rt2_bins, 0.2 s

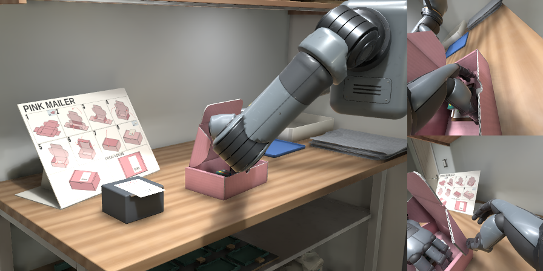R 520 -202 923, 7 71 -70, 97 11 21, 47, tips 15 17 123, 27 81 125, 6 81 124, -16 81 121. L 436 -75 816, 2 -4 -100, -15 99 -4, 96, tips 17 14 121, 29 -106 124, 6 -107 124, -18 -107 121. Base. Camera -160 1202 1292, 48 -85 -23, -87 -49 1

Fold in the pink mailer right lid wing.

0 125 140 131 130 128 147 112 128 127 128 128 128 128 128 128 128 128 128 128 128 128 128 128 128 128 19 128 128 128 128 128 128 128 128 128 128 128 128 128 128 128
